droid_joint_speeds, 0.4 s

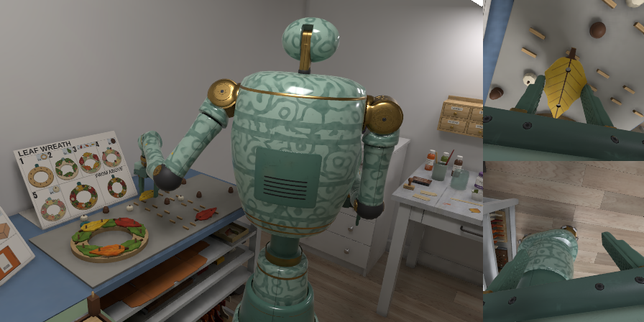R joints 5 3 -12 95 44 -118 52, 362 -196 789, 0 0 -100, 0 -100 0, 110. L joints -30 22 52 110 82 -126 5, 118 568 887, -4 3 -100, -9 -100 -3, 54. Torso joints 427. Base. Camera -1131 -106 1530, 92 22 -33, 25 -97 6

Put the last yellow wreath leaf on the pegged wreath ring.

[0.00, 0.00, 0.00, 0.00, 0.00, 0.00, 0.00, 0.00, -0.39, -0.57, 0.45, 0.27, -0.04, 0.25, -0.34, 0.60, 0.000, 0.000, 0.000, 0.000]
